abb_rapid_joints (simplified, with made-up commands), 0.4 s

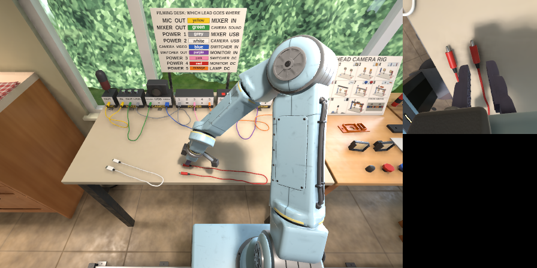R joints 7 38 44 131 -61 15 -2, 408 240 852, 6 32 -95, 99 -16 1, 21. Torso joints 484. Base. Head 0 49. Camera 18 185 1469, 66 0 -75, 0 -100 0
MoveAbsJ [6.5,38.3,44.0,130.5,-60.5,14.9,-1.6], v10, fine, tool0;
g_MoveTo 20.7;
Set_torso [483.8];
Set_base [0.0,0.0,0.0];
Set_head [0.1,48.8];

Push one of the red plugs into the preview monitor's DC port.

MoveAbsJ [-0.4,40.7,35.4,129.9,-64.0,8.8,2.4], v100, fine, tool0;
Set_base [0.1,0.1,0.0];
Set_head [0.0,48.8];
